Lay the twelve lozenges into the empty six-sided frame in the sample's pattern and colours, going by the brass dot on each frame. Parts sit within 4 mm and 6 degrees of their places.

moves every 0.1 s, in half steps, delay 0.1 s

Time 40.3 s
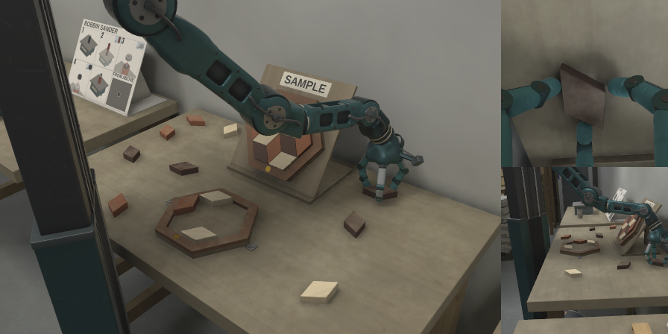C531 R575682523500600500403500475055t500464652i531518652m469518652e501608490

R498500499500498500500t500504500i496498500m504498500
Rt500499500i501500500m501500500
R500500500t500502500i496498499m504498499
Rt500506498i492495497m508495497
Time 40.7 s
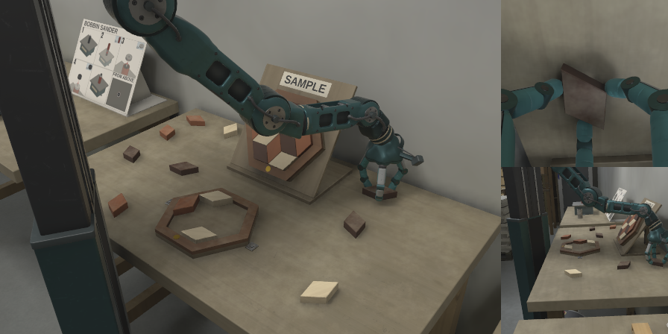C531 R575682523500600500403500474051t500466652i529517653m471517653e500608490

R500498500t500509498i488493496m511494496
R500478500
R498456499500502500500t500507498
R491440495500506500500
R479432490500510500500
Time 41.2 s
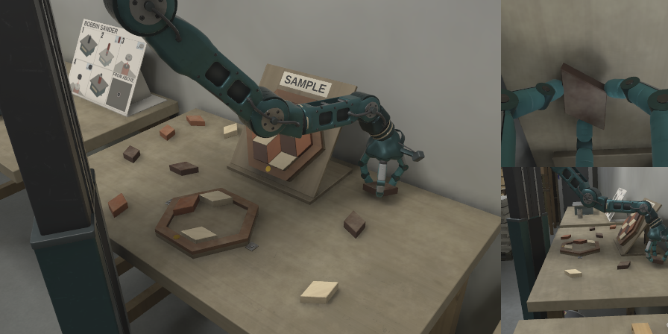C531 R575677523500600500403500475047t500468652i528516652m473516652e499609490

R466428485500516500500
R454426480500522500500
R442428475499528502500
R436432470500532503500
